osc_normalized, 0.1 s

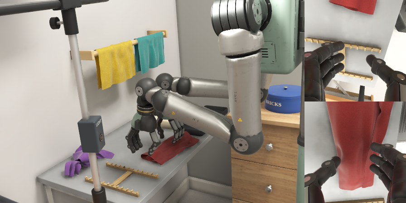R 458 9 818, 0 1 -100, -100 4 0, 53, tips 0 -36 145, 23 35 147, 0 34 146, -23 35 147. L 435 220 862, 17 0 -98, -98 -2 -17, 39, tips 0 29 145, 23 -28 146, 0 -28 146, -23 -28 147. Base. Camera -245 1092 1393, 55 -78 -31, -83 -55 -9

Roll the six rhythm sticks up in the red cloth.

[0.006, 0.001, 0.002, 0.000, 0.001, -0.013, 0.14, 0.000, -0.006, 0.001, 0.000, 0.000, 0.000, 0.000, 0.000, 0.000, 0.000, 0.000, 0.000, 0.000, 0.000, 0.000, 0.000, 0.000, 0.000, 0.38, 0.000, 0.000, 0.000, 0.000, 0.000, 0.000, 0.000, 0.000, 0.000, 0.000, 0.000, 0.000, 0.000, 0.000, 0.000]
